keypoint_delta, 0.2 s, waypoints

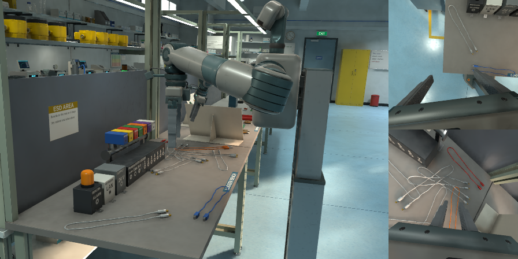R 0 377 2145, -29 93 25, -13 -29 95, 35. L -53 256 1072, 0 100 0, 5 0 100, 128. Base. Camera 1405, 1 21 98, 100 -4 0

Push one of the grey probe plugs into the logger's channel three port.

R479520446488496478478504469 L500500500
